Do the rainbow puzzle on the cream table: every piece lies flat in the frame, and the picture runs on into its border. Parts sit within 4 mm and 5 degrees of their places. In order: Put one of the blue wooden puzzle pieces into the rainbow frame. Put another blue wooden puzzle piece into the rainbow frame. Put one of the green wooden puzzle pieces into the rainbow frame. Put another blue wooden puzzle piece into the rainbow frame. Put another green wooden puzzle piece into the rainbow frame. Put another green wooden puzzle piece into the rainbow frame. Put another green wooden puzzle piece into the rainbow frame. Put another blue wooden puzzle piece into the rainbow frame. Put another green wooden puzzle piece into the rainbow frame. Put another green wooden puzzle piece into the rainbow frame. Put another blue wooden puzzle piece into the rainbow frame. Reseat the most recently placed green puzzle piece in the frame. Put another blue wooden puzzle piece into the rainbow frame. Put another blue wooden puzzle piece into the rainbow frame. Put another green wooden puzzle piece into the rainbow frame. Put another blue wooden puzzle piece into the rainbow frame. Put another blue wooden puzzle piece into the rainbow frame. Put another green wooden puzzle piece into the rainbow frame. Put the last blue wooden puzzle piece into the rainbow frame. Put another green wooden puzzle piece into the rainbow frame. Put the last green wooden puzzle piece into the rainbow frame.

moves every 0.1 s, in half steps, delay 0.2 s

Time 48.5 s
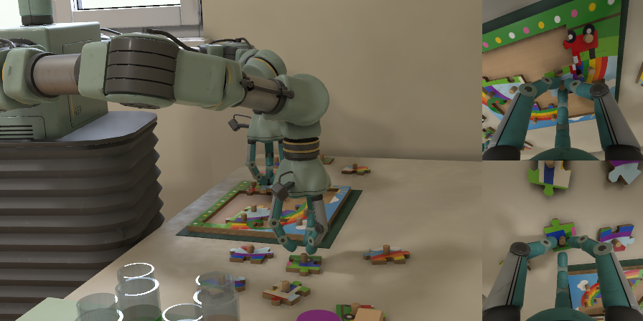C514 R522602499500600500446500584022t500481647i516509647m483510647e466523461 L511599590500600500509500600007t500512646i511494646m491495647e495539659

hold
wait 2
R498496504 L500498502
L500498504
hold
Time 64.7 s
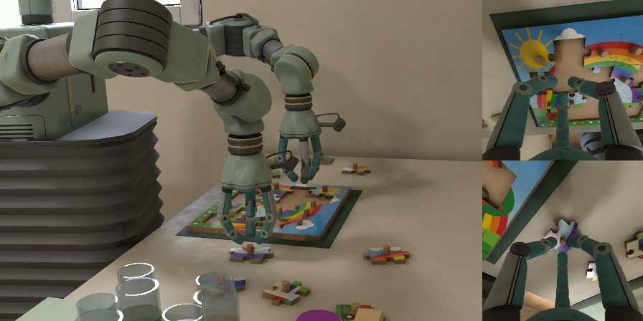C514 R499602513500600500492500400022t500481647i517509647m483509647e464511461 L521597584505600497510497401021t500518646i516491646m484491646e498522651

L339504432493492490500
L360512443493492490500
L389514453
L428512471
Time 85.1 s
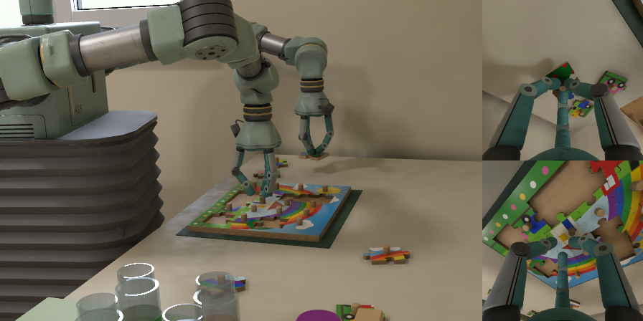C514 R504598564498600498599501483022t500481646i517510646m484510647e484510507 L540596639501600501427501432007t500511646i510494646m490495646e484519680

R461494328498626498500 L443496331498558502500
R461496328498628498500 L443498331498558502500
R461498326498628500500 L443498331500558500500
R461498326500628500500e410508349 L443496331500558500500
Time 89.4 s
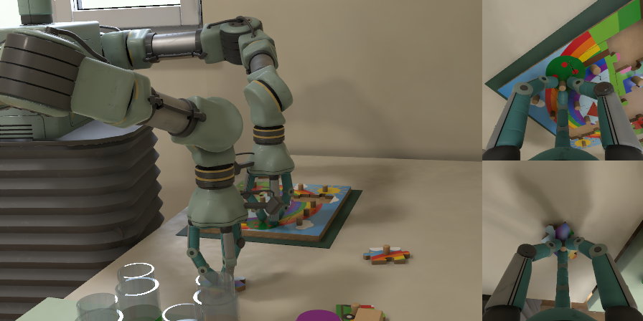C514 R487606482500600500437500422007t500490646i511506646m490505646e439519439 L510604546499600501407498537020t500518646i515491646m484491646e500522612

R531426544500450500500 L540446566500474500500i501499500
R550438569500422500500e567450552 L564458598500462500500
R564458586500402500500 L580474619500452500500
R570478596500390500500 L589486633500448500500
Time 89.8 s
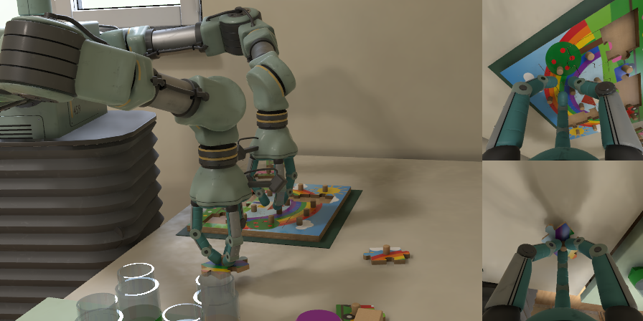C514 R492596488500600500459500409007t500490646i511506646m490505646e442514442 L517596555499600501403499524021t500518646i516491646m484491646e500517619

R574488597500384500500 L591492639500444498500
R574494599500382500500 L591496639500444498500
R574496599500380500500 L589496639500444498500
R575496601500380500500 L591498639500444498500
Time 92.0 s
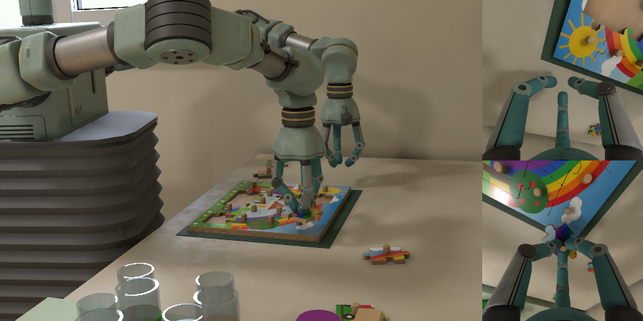C514 R524594528500600500594500467007t500490646i511506646m490505646e476510482 L554595610500600500414500449022t500518646i516490646m484491646e498520650

R498498500500500500500
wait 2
B499500505
B497501519
R496496500 L496498500 B495501538
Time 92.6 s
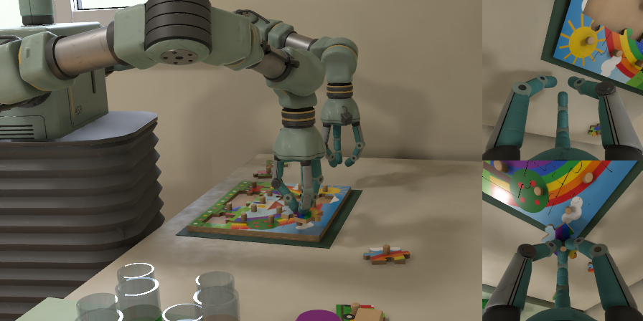C514 R524595529500600500595500468007t500490646i511506646m490505646e477510482 L554595611499600500414500448022t500518646i516490646m484491646e497520650

B492501553
B491501559
B492502554
Ri489495495 B494501540
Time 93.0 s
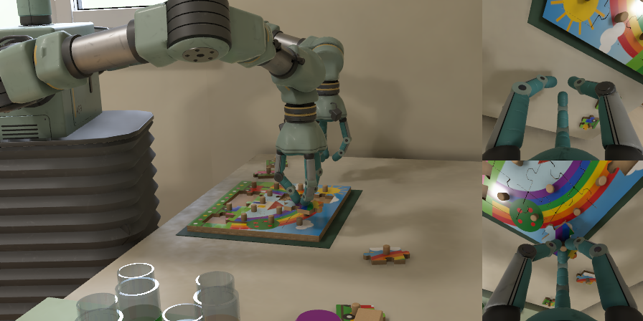C514 R526594550500600500598500482007t500490646i511506646m490505646e485510494 L543595635500600500423500436022t500518646i516490646m484491646e484520664

L500498496 B497501521
B499500515
B499500525
B497499544
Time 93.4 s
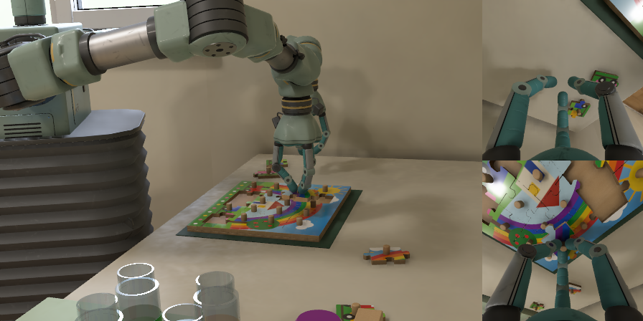C514 R526594558500600500599500488007t500490646i511507646m490506646e490510503 L538595645500600500427500432022t500518646i516490646m483491646e475520672

B495500556
B495500559
B496501551
B497500534
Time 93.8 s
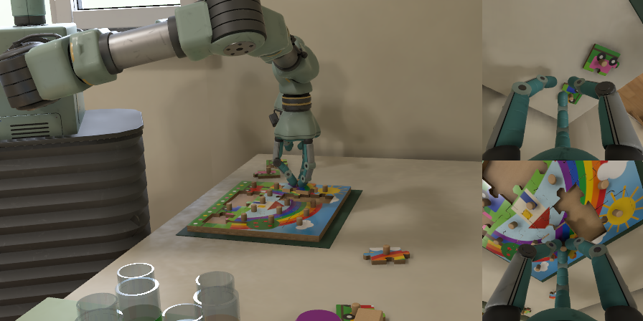C514 R525594577500600500600500502007t500490646i511507646m490506646e497510517 L526595665500600500437500422022t500518646i516490646m483491646e459520683

B499500514
hold
hold
hold
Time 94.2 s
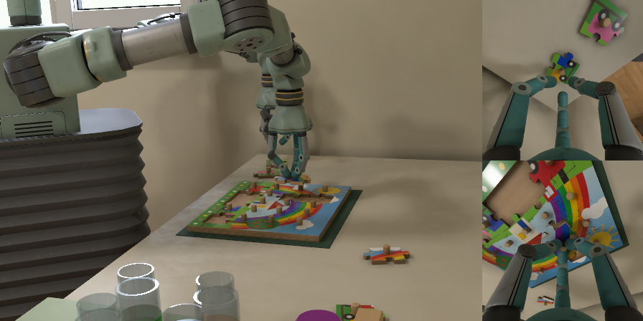C514 R524594586500600500600500508007t500490646i511507646m490506646e500510524 L519595673500600500442500418022t500518646i516490646m483491646e452520687

hold
Rt500507497i489494494
hold
R499498497
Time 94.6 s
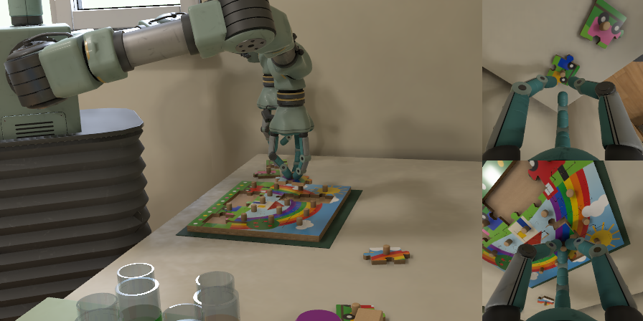C514 R524594586500600500600500508007t500490646i511507646m490505646e500510524 L519595673500600500442500419022t500518646i516490646m483491646e452520687

hold
hold
hold
E496500
E476500
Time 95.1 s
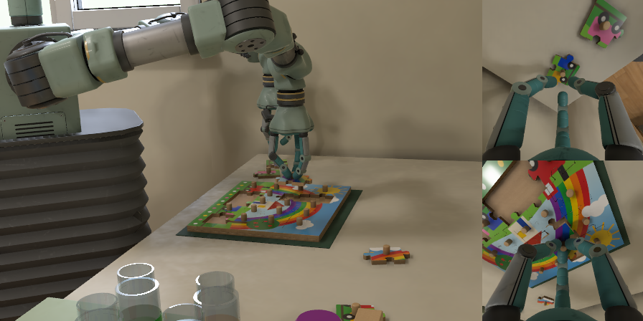C514 R525594586500600500600500508007t500490646i511507646m490505646e500510524 L520595673500600500442500419022t500518646i516490646m483491646e452520687

E447500
E421500
E414500
E432500
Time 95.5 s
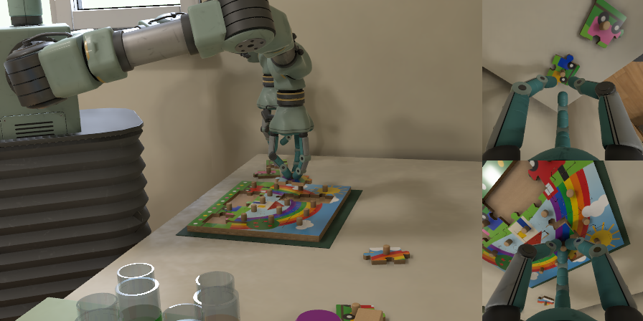C514 R525594586500600500600500508007t500490646i511507646m490505646e500510524 L520595673500600500442500419022t500518646i516490646m483491646e452520687

hold
hold
hold
hold
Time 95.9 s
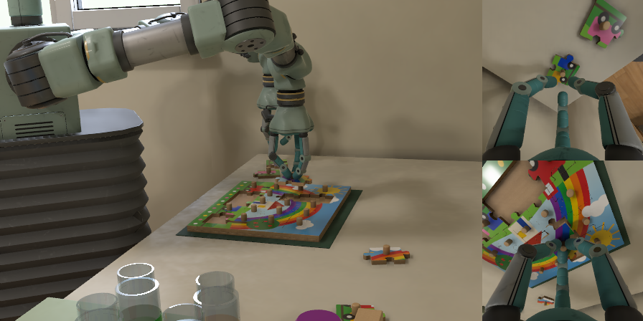C514 R525594586500600500600500508007t500490646i511507646m490505646e500510524 L520595673500600500442500419022t500518646i516490646m483491646e452520687

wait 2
L498498498
R498504498 L498508498
R498514498 L498520498
R498522496 L498532496
R498526496 L498538496
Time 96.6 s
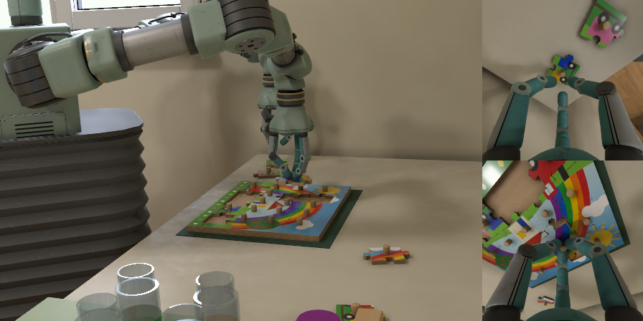C514 R525595586500600500600500508007t500490646i511507646m490505646e500510524 L520596673500600500442500419022t500518646i516490646m483491646e452521687

R498520496 L498530496
hold
hold
hold
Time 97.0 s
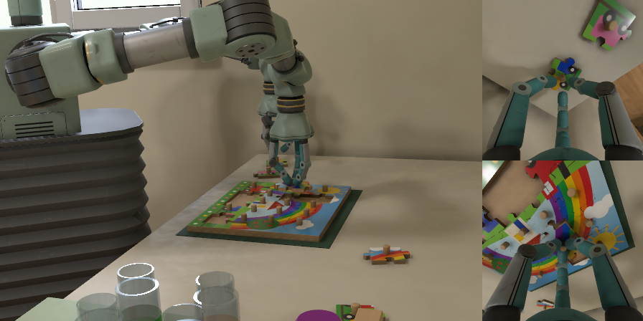C514 R525599585500600500600500508007t500490646i511507646m490505646e501512524 L520602673499600500442499418022t500518646i516490646m483491646e453524686

hold
R498508498500502500500 L498512500500500498500
R496520498 L498526500t500497500i498501500m503501500
R496528498 L496530500t500496500i497502500m504502500
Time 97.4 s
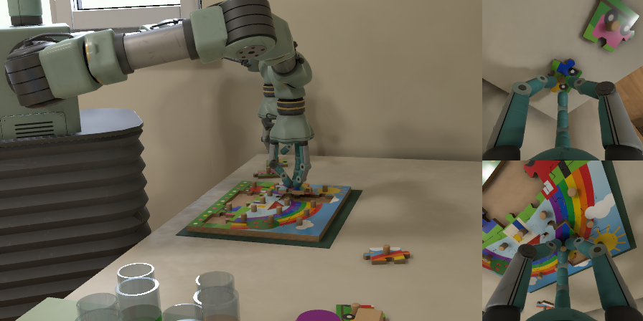C514 R525599585500600500600500508007t500490646i511507646m490505646e501513524 L520603673500600500442500419022t500518646i516490646m484491646e453524686

R496528498500502498500 L496522500
R498522498 L496512498t500496500i497502500m504502500
R498514498t500506497i492495495m508496496 Lt500496500i497502500m504502500
R498510500t500502499i497498499m503499499 Lt500496500i497502500m504502500
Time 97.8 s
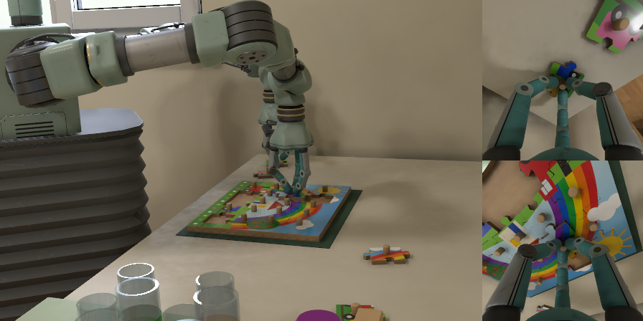C514 R524603585500600500600500507007t500490646i511507646m490505646e501515524 L520606673500600500442500419014t500514646i514492646m487493646e453527686

R498506500t500499500i501500500m499500500 Lt500496500i496502500m504502500
R498504500t500498500i502501500m498501500 Lt500499500i498501500m502501499
R498500498t500497500i503502500m497502500 L498494500t500496498i494503497m506504496
R498496498t500496500i504502500m497502500 L498478498t500493496i491506494m510506494
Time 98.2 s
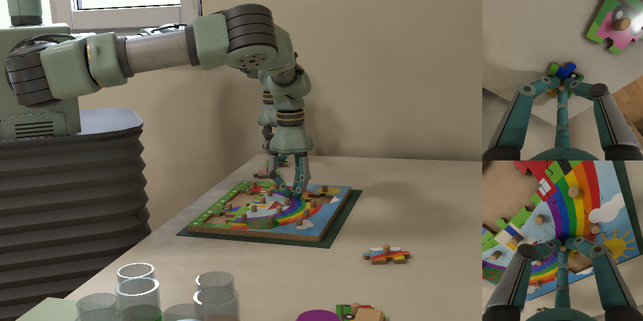C514 R524605585501600500600499507011t500488647i513507647m488506647e501516525 L519607673500600500442500418009t500512647i512493647m490494647e453527686

R498488496t500494500i504503500m495503500 L496458490t500492495i490506493m511506493
R500472492500502500500i502501500 L488442460500504500500t500493496
R505456480500508500500 L477438423500508500500i491505495
R520452445500520500500 L465450383502512500500m509505495
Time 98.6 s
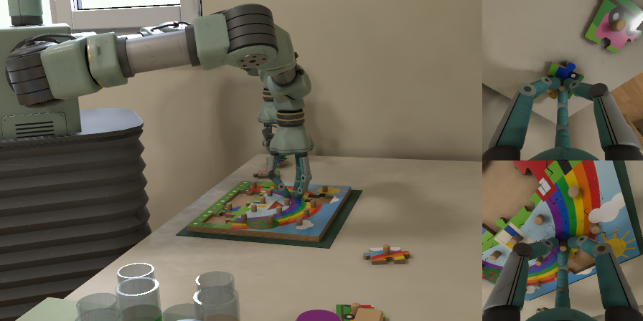C514 R524604585501600500600499507020t500482647i516510647m485509647e501516524 L519603671500600500442500419007t500511646i511494646m491495646e452524687

R536456406500532500500 L458466356500514500500
R552470370500544500500 L453482340500516500500
R562484347500552500500 L451490332500516500500
R567492337500556500500 L451494330500518500500
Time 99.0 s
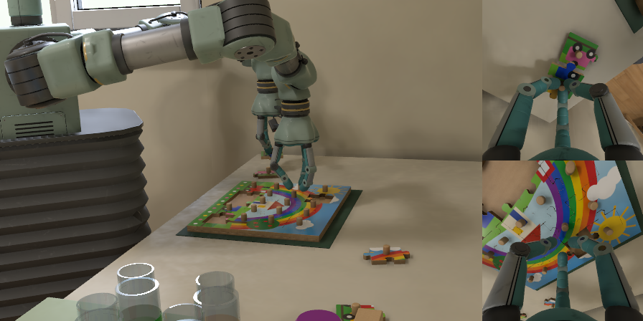C514 R530597571501600500600499490022t500481646i516509647m483510647e500512515 L513596650501600500436500423007t500511646i511494646m490495646e453519685

R567496331500558500500 L449496332500516500500
R567496331500558500500 L449498332500516500500
R567496331500558500500 L449498332500516500500
R567496331500558500500 L449498332500518500500
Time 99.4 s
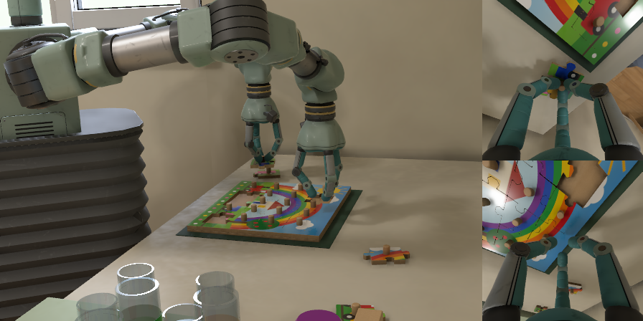C514 R539597549500600500594500465022t500481646i516509647m483510647e497513499 L507596627501600500430501428007t500511646i511494646m490495646e459517675

R567498331500558500500 L449498334498518502500
R565504335500558500500 L449500338498516502500
R563510343498554500500 L451504346498516500500
R552520368498546500500 L458510368498514500500
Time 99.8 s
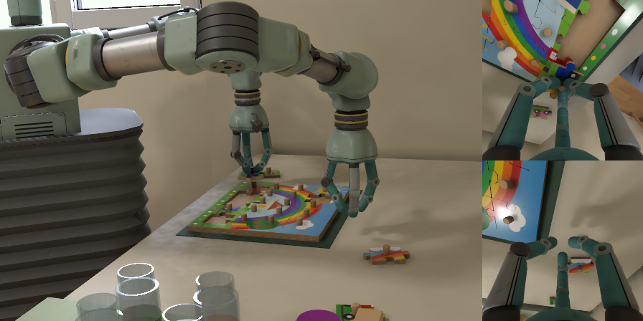C514 R551598521500600501576500435022t500481646i516509647m483510647e493516488 L499596599500600500423500436007t500511646i511494646m490495646e466517660

R540526398498536498500 L467514393
R523522435 L479510433498506500500
R511512468500512498500 L486506465
hold
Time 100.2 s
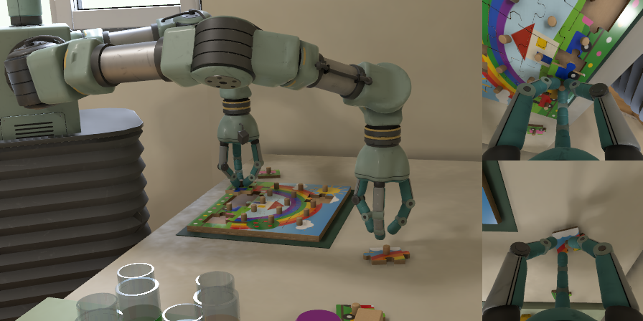C514 R558602505500600500563500422022t500481646i516509647m483510647e493521486 L495599583500600500420500440007t500511646i511494646m490495646e470519646

hold
hold
hold
hold
hold
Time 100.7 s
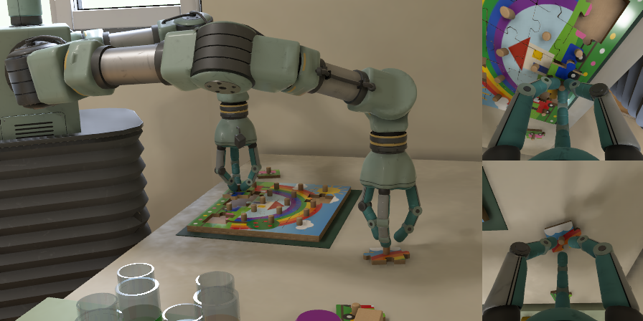C514 R558602504500600500562500421022t500481646i516509647m483510647e493522486 L494599582500600500420500440007t500511646i511494646m490495646e470519645

R494496504 L498498506
hold
hold
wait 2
R496512502 L496510502502506500500
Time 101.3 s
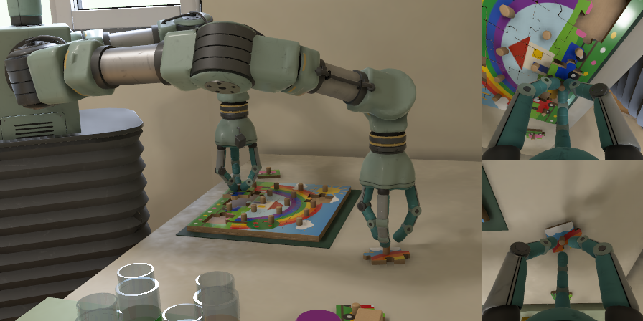C514 R558602505500600500562500422022t500481646i516509647m483510647e492522486 L494599582500600500420500440007t500511646i511494646m490495646e470519646

R496524502t500504500i496498500m504498500 L496520502502510502500
R494530502t500505500m505497500 L496528502
R496522502t500505500i496497500m505497500 L496528502
R496510502t500505500i496497500m505497500 L496522502
Rt500505500i496497500m505497500 L494516502t500495497i493505496m507503496
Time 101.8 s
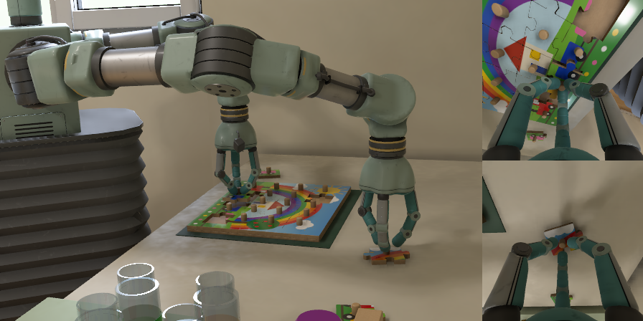C514 R558606505500600500562500422014t500485647i513508647m486508647e493524486 L494602582499600501417500444007t500511646i511494646m490495646e471522645

Rt500505500i495497500m505497499 L496512502t500498499i498502499m502501499
R496494500t500502499i496498498m504498498 Lt500501500i501500500m499500500
R496480500t500505497i492496495m508495495 Lt500502500i502499500m498499500
R494464506500504500500t500508495i488493492m512493492 Lt500503500i503498500m497499500
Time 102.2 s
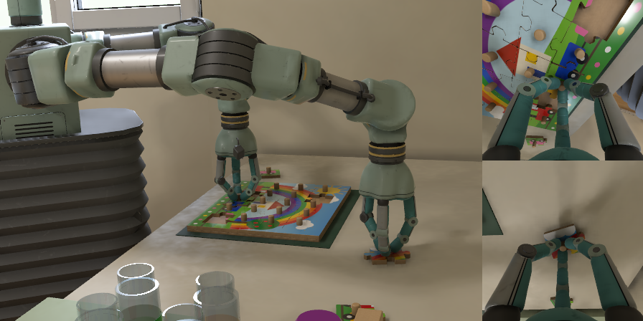C514 R558606505500600500562500422008t500489647i511506648m489506648e493524486 L494605582499600501417500444009t500511646i512493646m490494646e471523645

R489446528500518500500 L496494502t500504500i503498500m496498500
R482440555500538500500 L496488502t500504500i503498500
R474448589498562500500i489494494 L498472506500498500500m497498500
R467462618498580500500e514464541 L503458516500492500500t500502500i501500500
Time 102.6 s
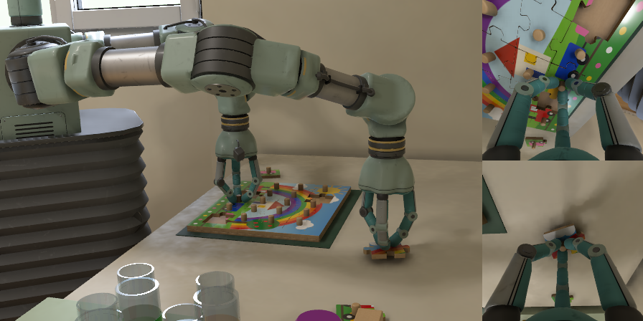C514 R557601508500600500556500417007t500489646i510505647m490505647e492520486 L494605582499600501417500444017t500516646i515491646m486492646e471523645

R462476636500594500500 L512454548500476500500t500502500m498499500e490480542
R460486644500600500500 L524458583500458498500t500502501i500500501
R458492646500602500500 L533470621500440498500
R458496646500602500500 L542480642500430498500
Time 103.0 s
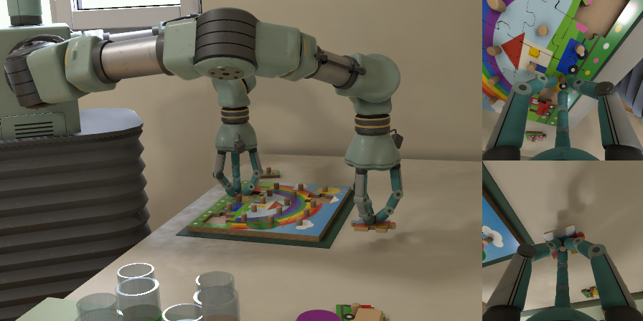C514 R553597523500600500523500403007t500489646i510505647m490505647e494515491 L495600586499600501421500439020t500518646i516491646m484491646e470520650

R458498646502604500500 L545488656500422500500
R458498646502604500500 L545494660500420500500
R458496646502604500500 L545496662500418500500
R458498644500602500500 L545500662502418500500
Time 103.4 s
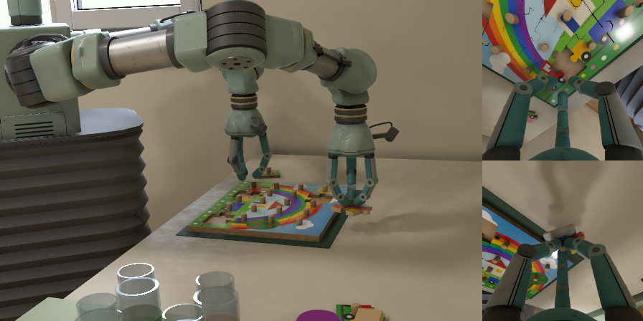C514 R547596548500600500464500407007t500489646i510505647m490505647e498514502 L502597609499600500452500412022t500519647i516491647m484491646e464519666

R460500640500600500500 L545506660502420498500
R462504632500594500500 L543512652502424498500
R469508611502580500500 L536520629502436498500
R474512587502564500500 L526526599500452498500
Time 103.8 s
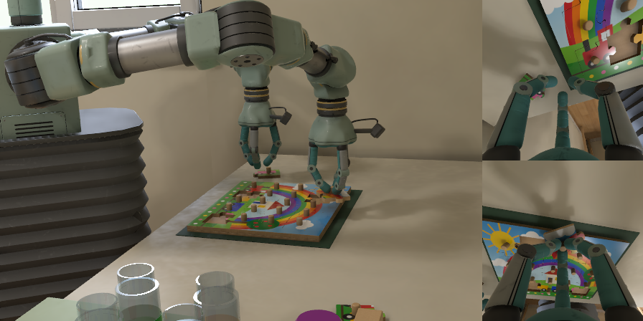C514 R542597567500600500426500433007t500489646i510505647m490505647e501515515 L509598631499600500487500401022t500519647i516491647m484491646e458521678

R482510555502542500500 L515522561500470500500
R489506528
hold
hold
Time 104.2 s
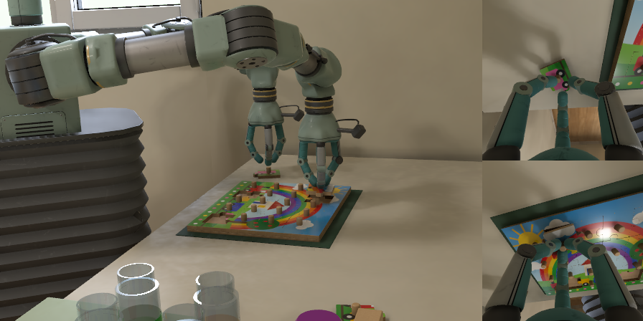C514 R538599580500600500408500461007t500489646i510505647m490505647e501517523 L513602646500600500513500401022t500519647i516491647m484491646e455524683

hold
hold
hold
hold
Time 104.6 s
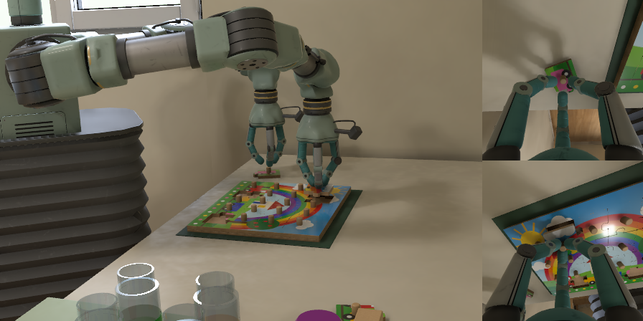C514 R538599581500600501407500462007t500489646i510505647m490505647e502517524 L513602647500600500514500401022t500519647i516491647m484491646e455524683

L498496496
R498498498498500500500
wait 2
R498496498
hold
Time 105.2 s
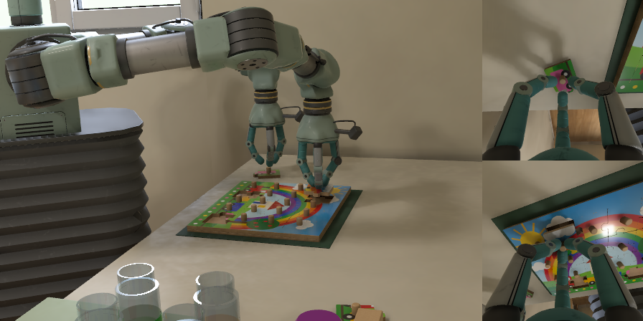C514 R538599581500600500407500462007t500489646i510505647m490505647e502517524 L513602646500600500514500401022t500519647i516491647m484491646e455524683

hold
R498504498500502500500 L498514500
R498512498498504500500 L498528500t500495500i496502500m503501501
R498518500 L496532500i495503500m504502501
R498520500 L496524500t500494500i495503500m504502500
R498520500 L496512498500500498500t500494500i495503500m505503500
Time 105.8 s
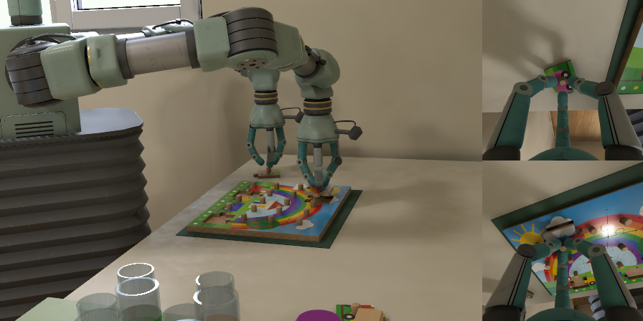C514 R538600580500600499407499463007t500489646i510505647m490505647e502518525 L513605646499600500514500401016t500515647i514492647m485491647e456526682

R498518498 L498504498t500495500i495503500m505503500
R498514498i489494493m511495494 Li497502500m503502500
R498512498t500506497i491496495m508496496 L498496500t500497498i494503497m505503497
R498510498t500502499i497498499m503499499 L498488500t500494496i490505493m509505494
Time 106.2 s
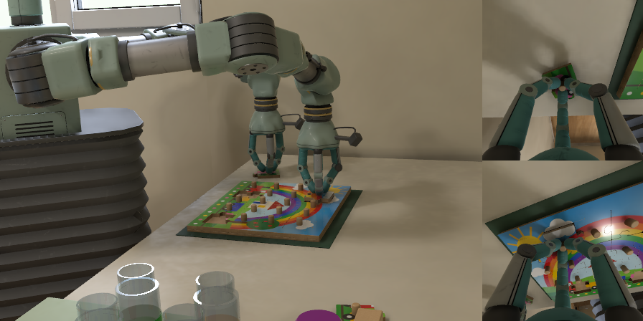C514 R538603580500600499407499464007t500489646i510505647m490505647e502520525 L513606646500600500514500401009t500511647i511494648m488493648e456527682

Rt500499500i501500500m499500500 L498476498t500492495i487507491m512507492
Rt500498500i502501500m498501500 L496460492500504500500
Rt500497500i503502500m497501500 L491450480500510500500i489506493
R498494498t500496500i503502500m497502500 L484450459500524500500i489506494
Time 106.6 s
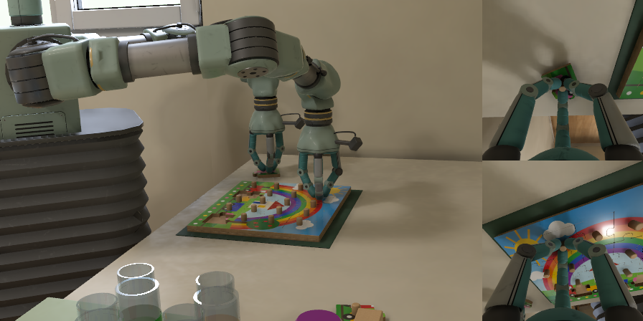C514 R538605580499600499407499464009t500488647i512506647m489506647e502521525 L513605646500600500514500401007t500510646i510495646m489494647e455526683

R498488498t500495500i504503500m495503500 L477456435500538500500m511506494
R498472492t500496500 L470466415500550500500
R497458478 L466478403500558500500
R497454440m499501500 L464486395500564500500
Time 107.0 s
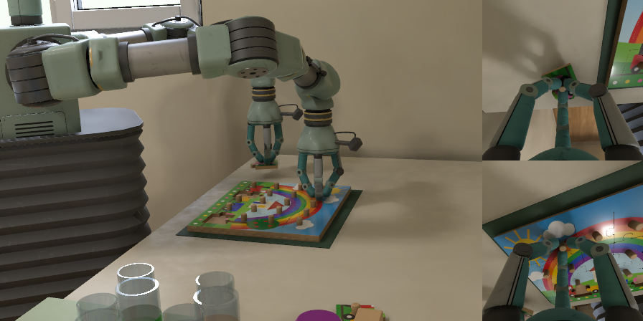C514 R538604580500600499407499464018t500483647i515509647m485508647e502520525 L511598640500600500502500400007t500510646i510495647m489494647e456521681

R496458400 L463492393500566500500
R496470360 L463496391500566500500
R495482336502498500500 L463496391500564500500
R492490324 L463498391500564500500
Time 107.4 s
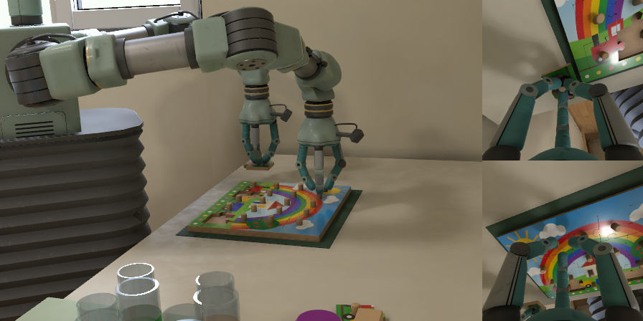C514 R538598571500600499407499464022t500481647i516510647m483510647e500516514 L506596625500600500470500405007t500510646i510495647m489494647e460518674

R492496320 L463498391500564500500m512505493
R492496320 L463498393500566500500
R492496320 L461496394500566500500e529506425
R492498320e441500388 L461496394498566500500e527504423
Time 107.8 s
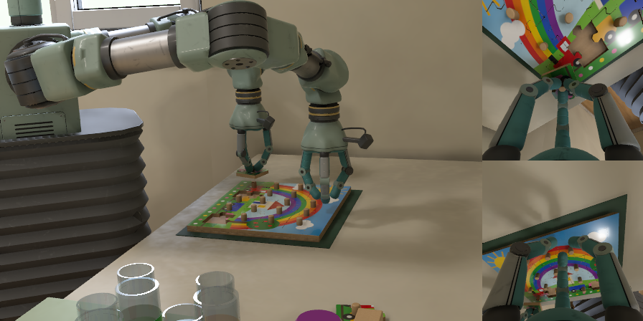C514 R538597545500600500407500463022t500481647i517510647m483510647e494514491 L501596608500600500440500420007t500510646i510495647m489494646e465517664

R492498320e437510393 L461498394498564500500e523504423
R492498320e436520399 L463498393498564500500e520500417
R494496320 L463498393500564500500e520500409
R494496320 L463496393500564500500
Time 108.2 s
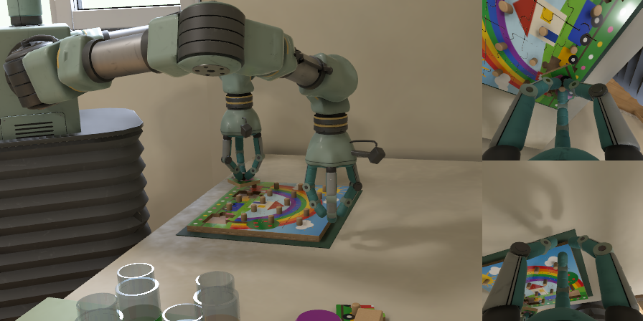C514 R537597514500600500407500463022t500481647i517510647m483510647e484515473 L495596590500600500414500449007t500510646i510495647m489494646e469517652

R494496320e437530427 L463498393500566500500
R492496320 L464498395498566500500
R492498320500498500500 L464502397498564500500
R492504322 L466502405498558500500
